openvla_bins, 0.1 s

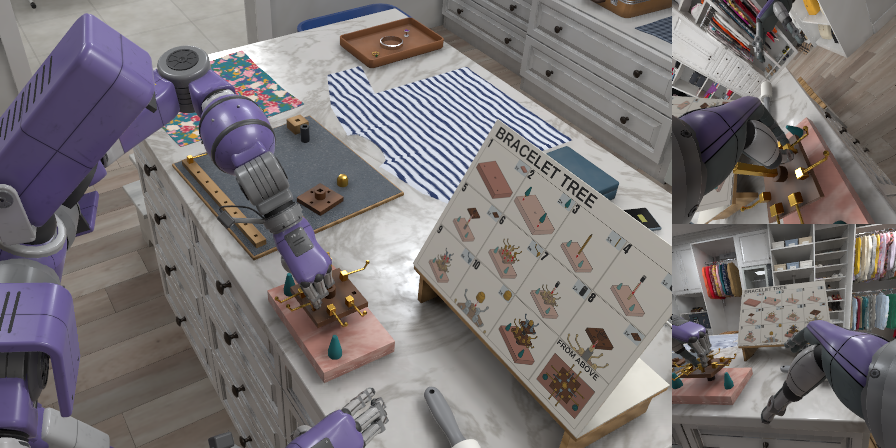R -3 267 1024, 8 0 100, 88 -47 -8, 96, tips 15 -12 123, 21 106 124, 4 106 125, -13 107 122. L -38 125 1241, 21 69 69, -50 -53 68, 1, tips 15 -35 124, 16 -57 126, 6 -45 63, -10 -43 56. Base. Camera 1904, 0 -77 -64

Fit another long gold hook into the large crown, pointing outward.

128 128 128 128 128 128 255 128 128 128 128 128 128 128 128 128 128 128 128 128 129 129 128 127 127 1 128 128 128 128 128 128 128 128 128 128 128 128 128 128 128
